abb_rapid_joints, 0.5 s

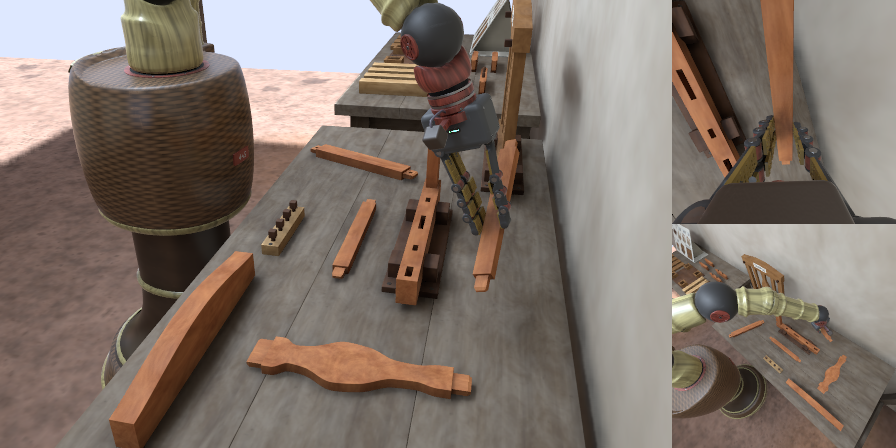R joints 22 36 42 51 20 35 -121, 790 -248 140, 36 7 -93, 93 -12 35, 27. Torso joints 207. Base. Camera 893 -1063 553, -35 81 -47, 92 39 -2
MoveAbsJ [22.0,35.5,41.8,51.4,20.3,34.5,-120.7], vmax, fine, tool0;
g_MoveTo 26.8;
Set_torso [206.7];
Set_base [0.0,0.0,0.0];

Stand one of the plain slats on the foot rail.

MoveAbsJ [30.3,19.1,58.0,57.9,61.5,35.6,-140.0], vmax, fine, tool0;
g_MoveTo 0.0;
